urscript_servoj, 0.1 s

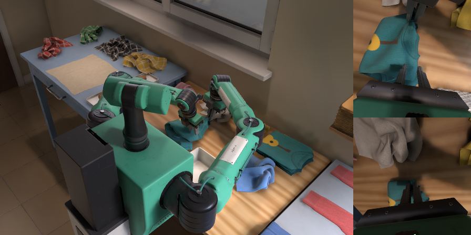R joints 89 -13 -92 48 -80 84 -121, 638 199 62, -11 14 -98, 0 -99 -14, 7. L joints 77 48 -78 127 69 -94 77, 501 179 70, 26 0 -97, 0 -100 -1, 28. Torso joints 490. Base. Camera -392 -656 1114, 54 57 -62, 73 -69 0
servoj([1.5519, -0.2200, -1.5993, 0.8339, -1.4036, 1.4692, -2.1114]) # right
rq_move(240) # right
servoj([1.3493, 0.8310, -1.3673, 2.2177, 1.2093, -1.6378, 1.3355]) # left
rq_move(191) # left
set_torso([0.490])
set_base([0.000, 0.000, 0.0000])

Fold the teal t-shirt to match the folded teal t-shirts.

servoj([1.5350, -0.2289, -1.5965, 0.7841, -1.3878, 1.4943, -2.1518]) # right
rq_move(244) # right
servoj([1.3376, 0.8045, -1.3724, 2.1558, 1.2016, -1.6195, 1.3051]) # left
